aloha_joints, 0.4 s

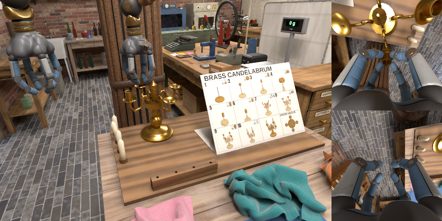R joints 80 99 -113 127 83 -66 10, 487 -436 284, 0 0 -100, 81 58 0, 40, tips 0 -30 179, 30 0 179, 0 30 179, -30 0 179. L joints 5 98 -120 125 77 -62 -95, 402 -82 238, 4 1 -100, 81 -58 3, 31, tips 0 25 178, 26 0 179, 0 -25 178, -25 0 178. Torso joints 561. Base. Camera 1278 -249 515, -86 27 -44, 32 95 -4
[0.096, 1.711, -2.098, 2.174, 1.339, -1.088, -1.654, 0.16, 0.000, 0.025, 0.178, 0.026, 0.000, 0.179, 0.000, -0.025, 0.178, -0.025, 0.000, 0.178, 1.405, 1.726, -1.976, 2.211, 1.448, -1.154, 0.178, 0.21, 0.000, -0.030, 0.179, 0.030, 0.000, 0.179, 0.000, 0.030, 0.179, -0.030, 0.000, 0.179, 0.561, 0.000, 0.000, 0.000]

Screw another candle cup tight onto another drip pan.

[0.128, 1.640, -2.045, 2.171, 1.313, -1.179, -0.889, 0.17, 0.000, 0.025, 0.178, 0.026, 0.000, 0.179, 0.000, -0.026, 0.179, -0.026, 0.000, 0.178, 1.405, 1.725, -1.977, 2.211, 1.447, -1.154, 0.178, 0.21, 0.000, -0.030, 0.179, 0.030, 0.000, 0.179, 0.000, 0.030, 0.179, -0.030, 0.000, 0.179, 0.561, 0.000, 0.000, 0.000]
